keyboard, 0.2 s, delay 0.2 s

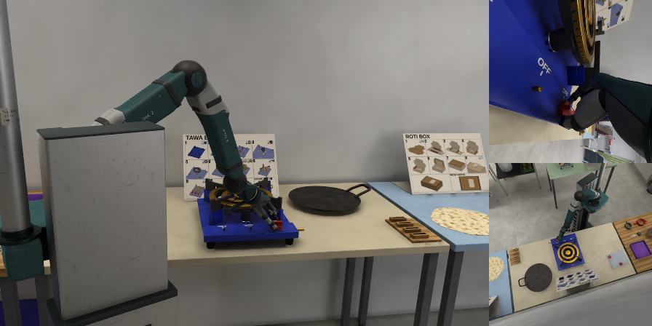R 122 571 1342, 60 78 -14, 23 0 97, 18, tips 16 23 124, 15 68 125, 7 44 72. Base. Camera 1464, 1 26 97, 100 -3 0

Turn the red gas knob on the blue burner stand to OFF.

> x15 middle 0 0 -2
